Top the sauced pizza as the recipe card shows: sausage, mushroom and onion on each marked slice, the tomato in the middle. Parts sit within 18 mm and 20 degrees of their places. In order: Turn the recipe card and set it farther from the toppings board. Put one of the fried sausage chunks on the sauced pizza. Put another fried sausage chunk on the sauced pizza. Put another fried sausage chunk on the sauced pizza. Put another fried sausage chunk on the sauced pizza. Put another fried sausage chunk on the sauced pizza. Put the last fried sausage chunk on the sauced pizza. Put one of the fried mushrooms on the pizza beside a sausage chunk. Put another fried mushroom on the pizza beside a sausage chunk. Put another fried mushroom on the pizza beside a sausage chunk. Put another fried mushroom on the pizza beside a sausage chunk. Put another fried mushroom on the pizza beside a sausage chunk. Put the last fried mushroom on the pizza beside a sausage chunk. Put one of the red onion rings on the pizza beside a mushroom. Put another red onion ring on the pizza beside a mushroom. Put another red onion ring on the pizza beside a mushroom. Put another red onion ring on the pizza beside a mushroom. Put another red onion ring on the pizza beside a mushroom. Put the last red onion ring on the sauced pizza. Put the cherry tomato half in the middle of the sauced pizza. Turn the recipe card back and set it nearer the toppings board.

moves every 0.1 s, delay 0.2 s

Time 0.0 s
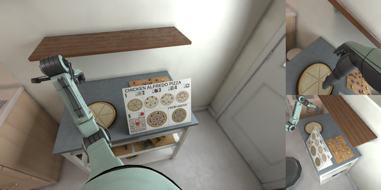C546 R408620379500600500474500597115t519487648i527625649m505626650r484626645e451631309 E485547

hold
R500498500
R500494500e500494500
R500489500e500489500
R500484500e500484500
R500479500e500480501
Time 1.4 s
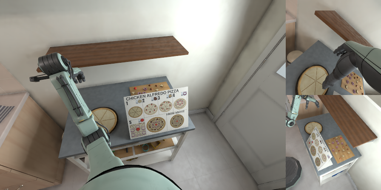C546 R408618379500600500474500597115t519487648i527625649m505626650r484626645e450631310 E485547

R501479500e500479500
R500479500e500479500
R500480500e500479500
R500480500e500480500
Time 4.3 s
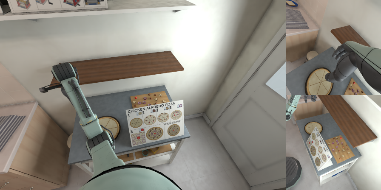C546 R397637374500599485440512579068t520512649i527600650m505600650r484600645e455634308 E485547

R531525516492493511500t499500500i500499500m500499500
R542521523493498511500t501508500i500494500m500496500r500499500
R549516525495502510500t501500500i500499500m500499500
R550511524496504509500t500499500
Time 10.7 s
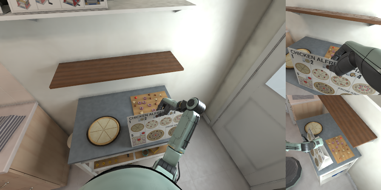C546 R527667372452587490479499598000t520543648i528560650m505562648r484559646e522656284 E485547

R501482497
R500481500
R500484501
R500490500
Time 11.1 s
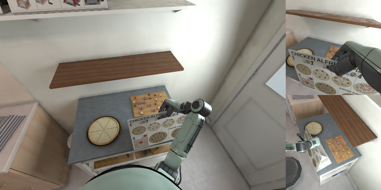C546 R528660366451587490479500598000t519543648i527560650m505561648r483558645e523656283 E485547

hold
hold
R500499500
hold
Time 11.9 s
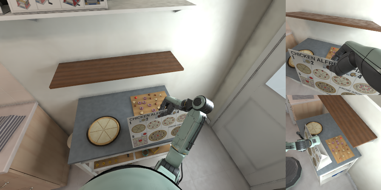C546 R528656366451587489479500598000t519543648i527560650m505561648r483558645e524655285 E485547

R508499499500509500500
R510499499500510500500
R512499498500512500500
R513499498500514500500
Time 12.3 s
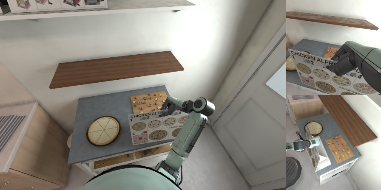C546 R530656366450587494489500599000t519543648i527560650m505561648r483558645e524656283 E485547

R512500498500515500500
R512499498500515499500
R513499498500515499500
R513499498500515500500
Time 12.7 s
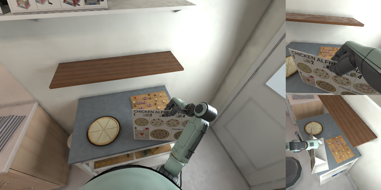C546 R536656366450586505510500600000t519543648i527560650m505561648r483558645e522658278 E485547

R512499498500515500500
R512500498500515500500t500515496i499488495r501497499
R512500499500515499500
R511499499500515499500
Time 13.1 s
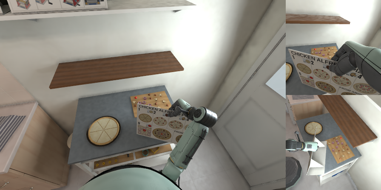C546 R542656366452586516532500595000t519543648i527560650m505561648r483558645e519660274 E485547

R510499499500515500500i500487495m500498499
R510499500500515500500
R510500500500515500500
R510499500500515499500
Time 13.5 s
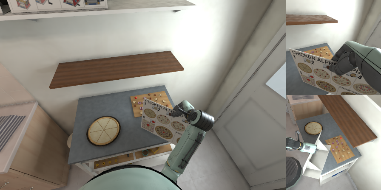C546 R547656366457586527554500584000t519543648i526560650m505561648r484558645e516661271 E485547

R510499500500515499500
R509499501500515500500
R508499502500515500500
R508499502500515499500
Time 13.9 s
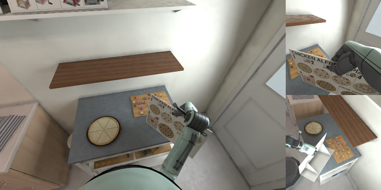C546 R552656367465587536572500570000t519542648i526560650m505560648r484558645e513662269 E485547

R508499503500515499500
R507499503500515500500
R507499504500515500500
R507499504500515499500
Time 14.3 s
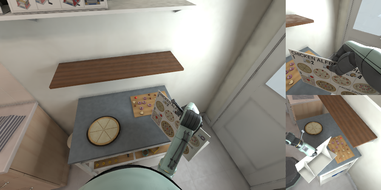C546 R556656368474587543586500551000t519542649i526560650m505560648r484558645e511663269 E485547

R506499505500515499500
R505499505500515500500
R505499506500515500500
R505499506500515500500
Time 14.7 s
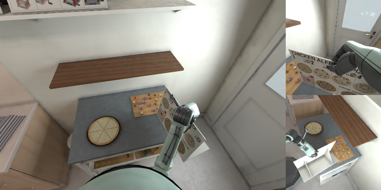C546 R560656370485587548595500530000t519542649i526560650m505560648r484558645e509663271 E485547

R504499506500515500500
R504499507500515500500
R503500508499515499500t502516495m501500500
R503500508499515499500
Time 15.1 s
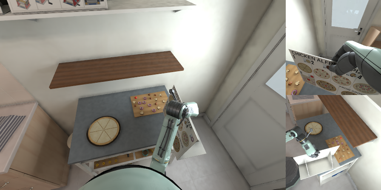C546 R563656373496586550600500507000t519542649i526560650m505560648r484558645e508661276 E485547

R503501508500515500500
R503502508500515500500
R502503508500514500500
R501503507500512500500
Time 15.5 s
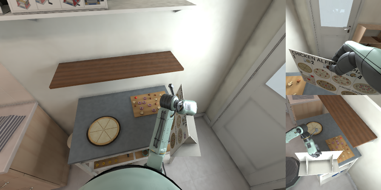C546 R565656377508586550599500484000t519542649i527560650m506561648r484558645e508659283 E485547

R501503506499509500500
R501502504499507500500
R500502503500505500500
R500502502500503500500
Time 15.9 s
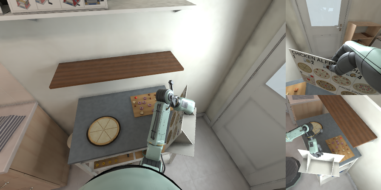C546 R566658380517587547594500466000t519542649i527560650m506561648r484558645e508656289 E485547

R500507500
R500513499
R500514499
R501510499
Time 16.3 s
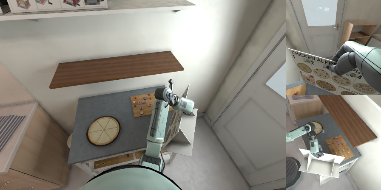C546 R566660381520587546592500461000t519542649i527560650m506561648r484558645e507655291 E485547

R509508496
R518508492
R526508488
R531509486
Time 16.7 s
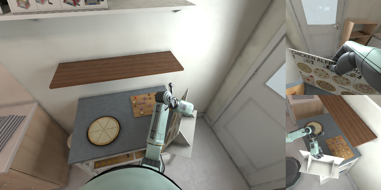C546 R568666380520587546592500461000t519542649i527560650m506561648r484558645e507657288 E485547

R531511485
R530513486
R526513489t501516495m500499500r500500499
R520512491t500513497i500488496r500501500
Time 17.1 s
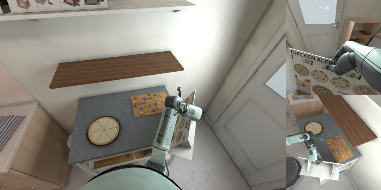C546 R581670375519587546592501461000t520542649i527561650m506560648r484557645e511658284 E485547

R511508495t500505499i500495498
Rt499501500i500498499m500501500
Rt499500499i499497499m500502500
Ri499498499r500501500
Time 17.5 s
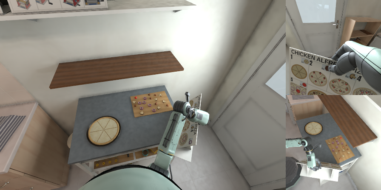C546 R590674371518587547592502462003t521540649i528565652m506560648r484557644e514659282 E485547

Rt499500499i499499499m500502500r500502500
R500500500500501499500t499498500i500501500m500504500r500504500
R500500500t498494500i500507500m500509501r500509501
Rt498490500i500514499m500513501r500515501
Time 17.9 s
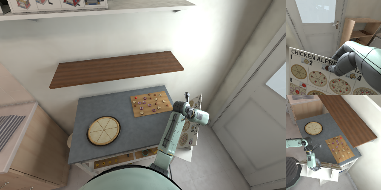C546 R590674371519587546592501461005t521539649i526565651m506562648r484558644e514659281 E485547

Rt498489500i500514499m500514502r500518501
Rt500490500i501513499m499513501r500511500
Rt500496500i501507500r500510500
Rt501500500r500507500
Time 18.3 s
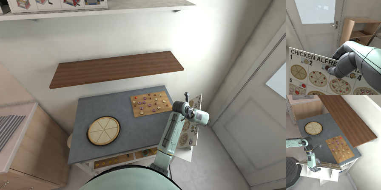C546 R590675371520587546592500460027t519530649i526577650m506575649r484573645e513659281 E485547

Rt500502500m500502500
Rt500503500
hold
hold
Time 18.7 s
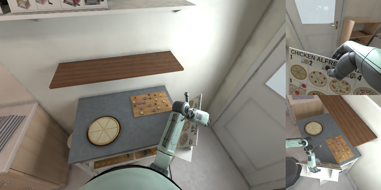C546 R590674371520587546592500460037t520528649i527584650m505584650r484584645e513659281 E485547

R502492499t500497500i500503500m500504500r500504500
R505483498t500498500i500502500m500502500r500502500
R508476496t500495500i500504500m500504500r500505500
R510474495t500493500i500507500m500506500r500507500
R510473496t500493500i500507500m500507500r500507500
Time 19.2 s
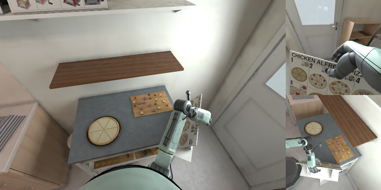C546 R591669370520587546592500460041t519526649i527586650m505586650r484587645e514658283 E485547

R509476497t500495500
R505486498
R501495499
hold
